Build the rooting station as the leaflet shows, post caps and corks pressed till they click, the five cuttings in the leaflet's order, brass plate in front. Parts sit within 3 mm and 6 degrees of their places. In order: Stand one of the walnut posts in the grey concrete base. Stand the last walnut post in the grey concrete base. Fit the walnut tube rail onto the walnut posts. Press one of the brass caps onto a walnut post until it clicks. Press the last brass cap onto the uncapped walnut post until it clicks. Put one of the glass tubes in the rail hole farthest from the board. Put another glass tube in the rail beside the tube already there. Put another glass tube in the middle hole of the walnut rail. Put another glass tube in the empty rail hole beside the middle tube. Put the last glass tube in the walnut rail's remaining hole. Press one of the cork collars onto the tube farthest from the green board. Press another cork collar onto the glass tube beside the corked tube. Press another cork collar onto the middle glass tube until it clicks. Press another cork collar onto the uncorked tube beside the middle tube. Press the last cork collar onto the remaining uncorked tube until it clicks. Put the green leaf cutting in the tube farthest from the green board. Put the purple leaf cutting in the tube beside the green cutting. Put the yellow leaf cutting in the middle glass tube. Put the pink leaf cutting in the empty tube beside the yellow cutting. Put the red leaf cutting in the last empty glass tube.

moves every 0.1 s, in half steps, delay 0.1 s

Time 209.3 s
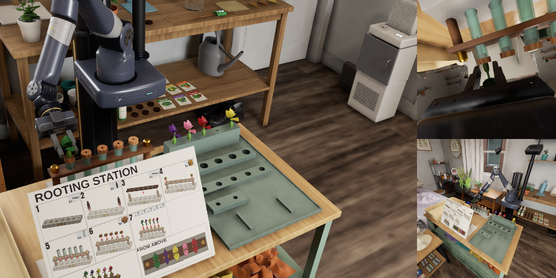C535 R423721531551538423584500555030e409628619

R494492513
R484484527
R469474547
R461468566
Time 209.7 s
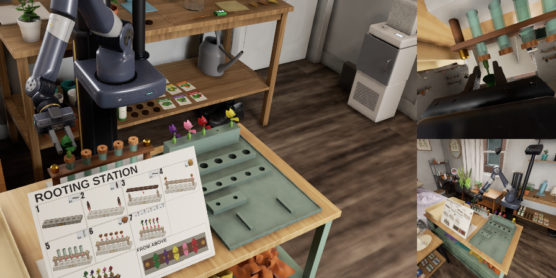C535 R420719535551538423584500555030e408627621

R462466581498500500500
R467468590
R479474592
R497482589
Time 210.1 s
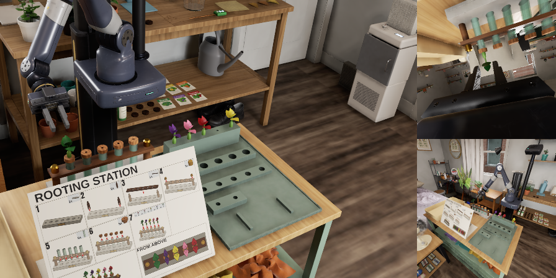C535 R412712553550538422584500554030e405619633

R517492586
R534502580
R556512577
R572520572
